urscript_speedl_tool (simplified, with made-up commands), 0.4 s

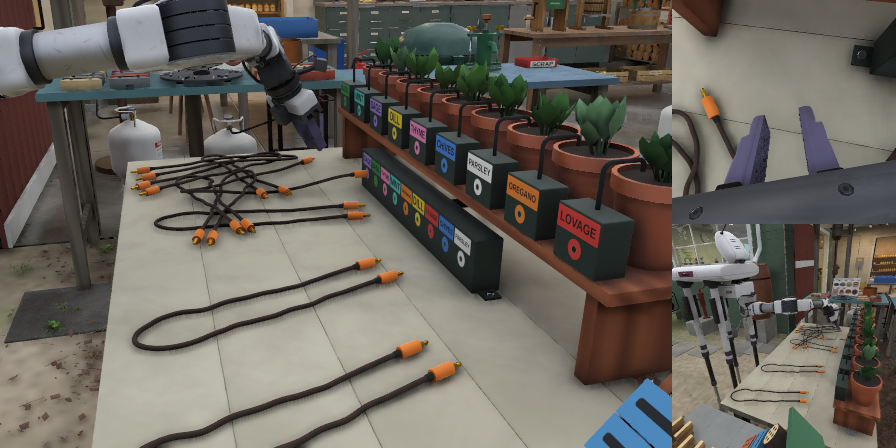R -44 314 1284, 40 86 30, 60 0 -80, 27. Base. Camera 388, 0 36 93, 100 0 0

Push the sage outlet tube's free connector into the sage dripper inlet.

speedl(in_tool([0.017, -0.172, 0.035, 0.26, 0.00, -0.47]), a=5)
rq_move(191)
set_base([0.000, 0.000, 0.000])
